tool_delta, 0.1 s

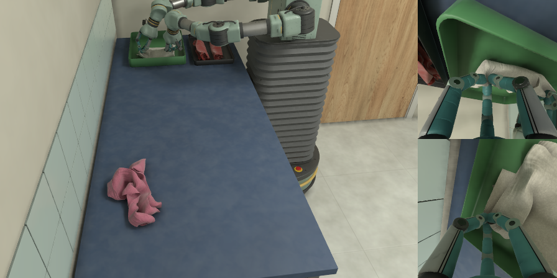R -362 816 1866, -46 88 -6, 89 46 -4, 0, tips 0 -6 147, 5 3 147, -10 6 146. L -203 815 1875, -15 86 49, -54 35 -77, 2, tips 0 10 143, 7 -4 142, -8 -5 143. Base. Camera 874, 0 61 80, 100 0 0

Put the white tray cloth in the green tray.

R510499503500499501524t500523486i474484478m526484480 L496494506499501500499t500487492i484510488m518511488 B500503500
